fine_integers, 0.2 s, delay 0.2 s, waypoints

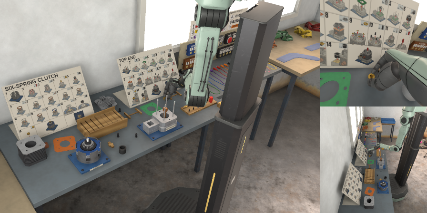R 422 -323 28, 23 25 -94, 71 -70 -1, 9, tips 20 36 149, 21 75 151, 8 54 78, -13 51 69. Base. Camera -424 1202 1178, 41 -71 -58, -84 -54 8
42211,-32257,2826,-27327,-11339,-4766,873,2021,3643,14900,2092,7484,15063,822,5367,7827,-1340,5091,6936,0,0,0

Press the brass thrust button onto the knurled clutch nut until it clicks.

41912,-31499,2902,-29286,-10187,-1247,0,2152,4761,14585,2277,6360,14659,823,5365,7634,-1340,5091,6840,-46,0,2
